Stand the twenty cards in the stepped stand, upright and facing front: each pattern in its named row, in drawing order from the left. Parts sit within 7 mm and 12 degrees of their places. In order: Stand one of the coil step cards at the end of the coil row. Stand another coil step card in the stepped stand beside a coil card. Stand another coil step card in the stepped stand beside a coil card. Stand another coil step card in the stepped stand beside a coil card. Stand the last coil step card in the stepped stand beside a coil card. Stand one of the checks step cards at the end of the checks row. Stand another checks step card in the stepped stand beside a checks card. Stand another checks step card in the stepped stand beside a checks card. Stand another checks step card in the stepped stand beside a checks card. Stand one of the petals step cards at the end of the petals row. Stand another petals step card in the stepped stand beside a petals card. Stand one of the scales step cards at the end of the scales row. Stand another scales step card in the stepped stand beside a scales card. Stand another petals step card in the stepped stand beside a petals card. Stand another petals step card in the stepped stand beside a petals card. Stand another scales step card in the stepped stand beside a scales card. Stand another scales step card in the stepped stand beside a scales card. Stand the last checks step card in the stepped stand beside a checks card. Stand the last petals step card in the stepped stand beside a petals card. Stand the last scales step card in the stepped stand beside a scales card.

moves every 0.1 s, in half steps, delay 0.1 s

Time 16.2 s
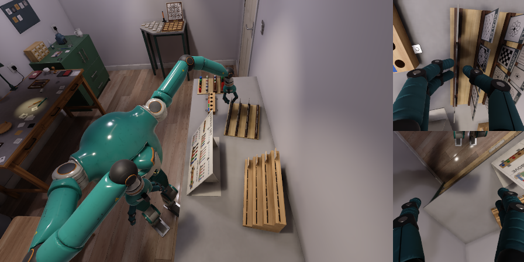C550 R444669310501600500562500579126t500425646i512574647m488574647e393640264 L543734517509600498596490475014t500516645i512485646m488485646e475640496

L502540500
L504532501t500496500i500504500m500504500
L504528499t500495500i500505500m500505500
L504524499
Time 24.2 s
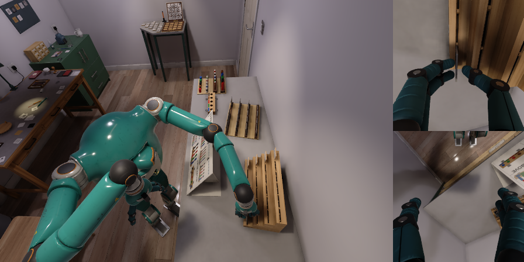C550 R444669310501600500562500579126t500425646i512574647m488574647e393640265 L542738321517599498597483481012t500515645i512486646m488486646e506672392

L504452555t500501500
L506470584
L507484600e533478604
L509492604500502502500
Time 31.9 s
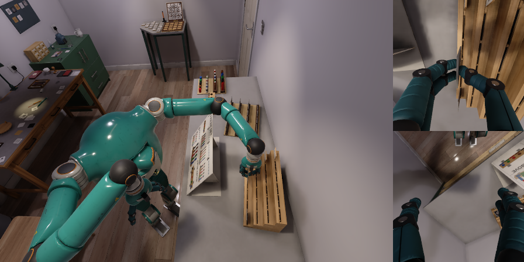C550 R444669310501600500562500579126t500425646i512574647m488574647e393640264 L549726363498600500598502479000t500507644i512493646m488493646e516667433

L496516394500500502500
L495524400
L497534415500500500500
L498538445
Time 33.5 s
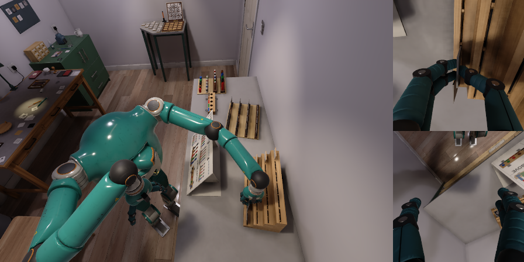C550 R444669310501600500562500579126t500425646i512574647m488574647e393640264 L546740336494600501598506481000t500507644i512493646m488493646e509675398

L500518500
L502518500
hold
L500504500
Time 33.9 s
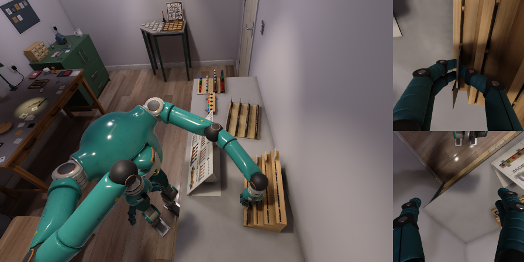C550 R444669310501600500562500579126t500425646i512574647m488574647e393640264 L546744336494600501598506481000t500507644i512493645m488493646e508677397

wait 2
Lt500487494i500511495m500512495
L500504500t500501500i500501500m500501500
Lt500502500i500499500m500499500
L500504500t500502500i500497500m500497500
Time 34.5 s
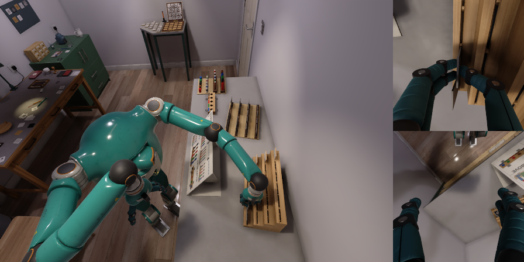C550 R444669310501600500562500579126t500425646i512574647m488574647e393640264 L546744336494600501598506481000t500509644i512492646m488493646e508677397

L500500500t500503500i500496500m500496500
L500490500i500496500m500496500
L500476500t500503500m500496500
L500464502t500503500i500497500m500497500
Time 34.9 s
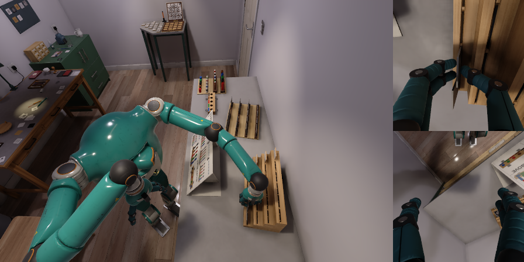C550 R444669310501600500562500579126t500425646i512574647m488574647e393640264 L546743336494600501598506481006t500512644i512488646m488489646e508676397

L502452512m500497500
L506446529t500503501i500498501
L510454558
L512470585
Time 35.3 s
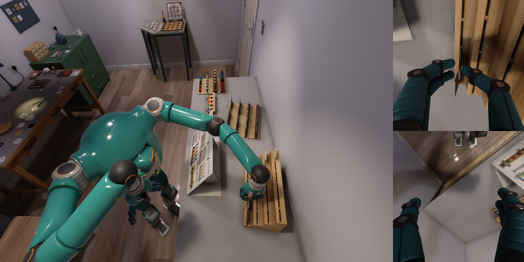C550 R444669310501600500562500579126t500425646i512574647m488574647e393640264 L547732340494600501598506481012t500515645i512486646m488486646e511672402

L514484599500502498500
L511490603
L509494604500500498500
L509496604500500498500
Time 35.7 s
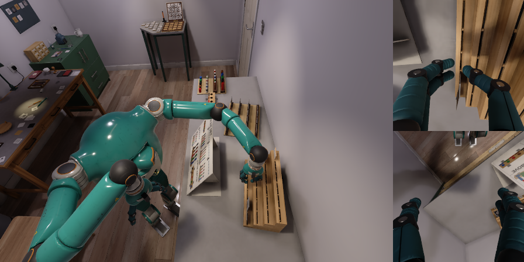C550 R444669310501600500562500579126t500425646i512574647m488574647e393640264 L549729362496600501598504480013t500516645i512485647m488485646e516669424

L507496604500502498500
L504498606500502498500
L500498605499502496500
L498498605
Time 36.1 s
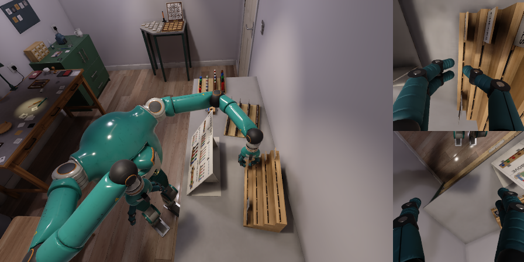C550 R444669310501600500562500579126t500425646i512574647m488574647e393640264 L551728385498600501598502479013t500516645i512485647m488485646e515666447

L498500605501500496500e467466588
L497500605501500496500
L492500606500502498500
L490500606498502498500
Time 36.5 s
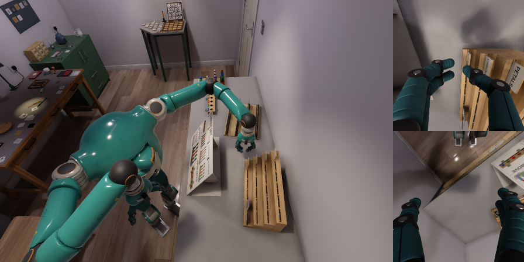C550 R444669310501600500562500579126t500425646i512574647m488574647e393640264 L550728408502600500598498479013t500516645i512485647m488485646e507660466

L489498603499502496500
L487498603501502496500
L484500605501500496500
L484500605
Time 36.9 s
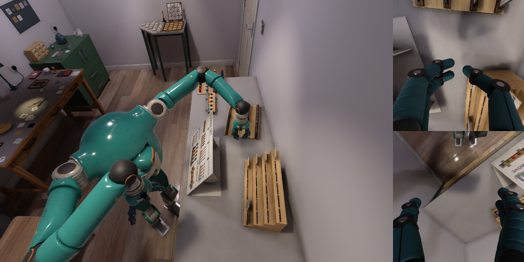C550 R444669310501600500562500579126t500425646i512574647m488574647e393640264 L548728431505600499597495477013t500516645i512485647m488485646e496650482

L481500602498502498500
L479502602499502496500
L477502602
L475504601500500498500
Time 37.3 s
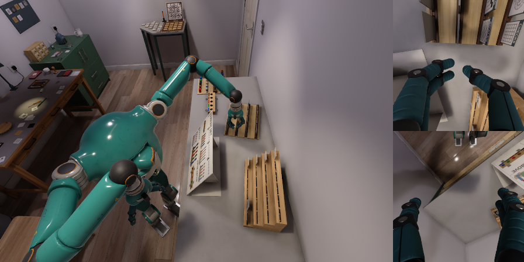C550 R444669310501600500562500579126t500425646i512574647m488574647e393640264 L543728454507600498597493477013t500516645i512485647m488485646e483638490

L473508601500502498500
L473512601500502498500
L474522593500500498500e468486511
L474532579500500498500
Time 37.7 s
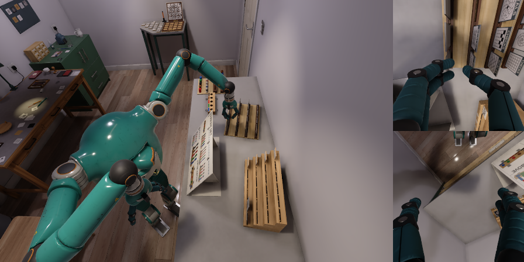C550 R444669310501600500562500579126t500425646i512574647m488574647e393640264 L538730476509600498597491476013t500516645i512485647m488485646e473630492

L482536550
L492532527
L497518508
L500506502
